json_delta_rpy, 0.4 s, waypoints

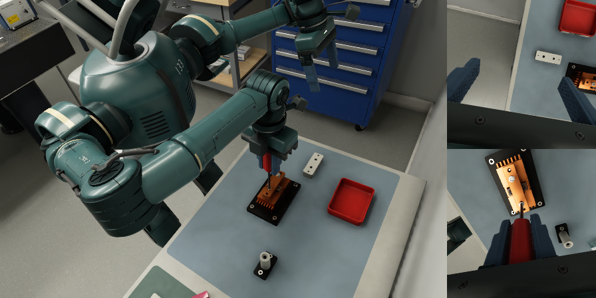R 390 13 161, 0 -2 -100, 100 -9 0, 24. L 397 274 244, 32 0 -95, 0 -100 0, 102. Base. Camera 622 -361 704, -48 49 -73, 80 58 -13

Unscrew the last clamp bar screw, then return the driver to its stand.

{"right": {"position": {"x": -1.6, "y": 0.9, "z": -0.9}, "rotation": {"roll": 0.6, "pitch": 0.4, "yaw": 52.3}, "grip": 0.00}, "left": {"position": {"x": 0.0, "y": 0.2, "z": -0.1}}}
